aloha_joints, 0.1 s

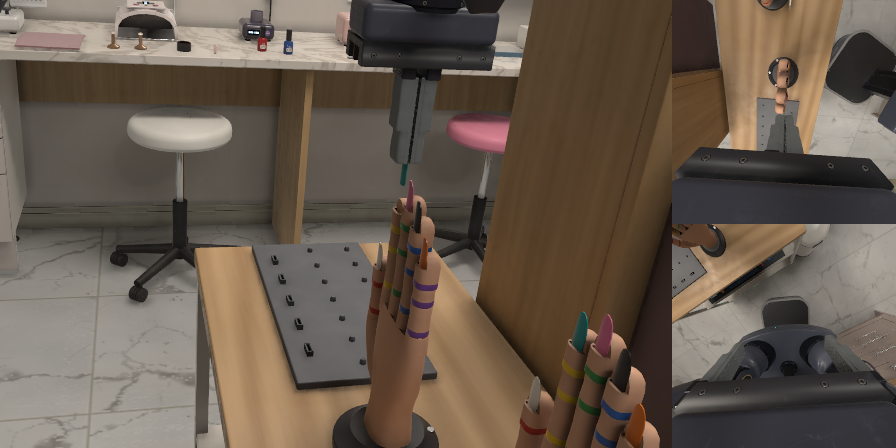R joints -39 15 22 77 -16 106 59, 287 -2 443, 0 0 -100, 0 -100 0, 110. L joints 1 26 3 70 -22 85 -61, 521 287 293, 0 0 -100, -91 -41 0, 1. Torso joints 507. Camera 552 -333 493, -12 90 -41, 98 18 9
[0.010, 0.454, 0.051, 1.218, -0.377, 1.487, -1.073, 0.01, -0.673, 0.269, 0.388, 1.353, -0.278, 1.843, 1.031, 1.00, 0.507]

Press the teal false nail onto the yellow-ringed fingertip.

[0.010, 0.454, 0.051, 1.217, -0.376, 1.487, -1.073, 0.00, -0.673, 0.270, 0.388, 1.353, -0.278, 1.842, 1.030, 1.00, 0.507]
